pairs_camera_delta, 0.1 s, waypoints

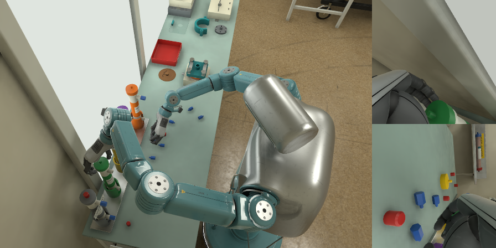R -169 63 1422, -63 45 63, 4 83 -55, 14, tips 18 26 107, 17 67 107, 6 44 74. L -309 140 1065, -3 55 84, 71 -58 40, 55, tips 15 -12 124, 21 -81 125, 4 -81 125. Base. Camera 1254, 3 -55 -83

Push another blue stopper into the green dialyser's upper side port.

R: position x=+0 y=+0 z=+0 rotation rx=-0.1 ry=+0.8 rz=-0.1 grip=+1 thumb thumb_x=+0 thumb_y=+0 thumb_z=+0 index index_x=+0 index_y=-1 index_z=+0 middle middle_x=+0 middle_y=+0 middle_z=+0 | L: position x=+1 y=+0 z=+0 rotation rx=-0.1 ry=-1.6 rz=-2.9 grip=-8 thumb thumb_x=+0 thumb_y=-4 thumb_z=+0 index index_x=+0 index_y=+4 index_z=+0 middle middle_x=+0 middle_y=+5 middle_z=+0 | base forward=+0 left=+0 turn_left=+0.0
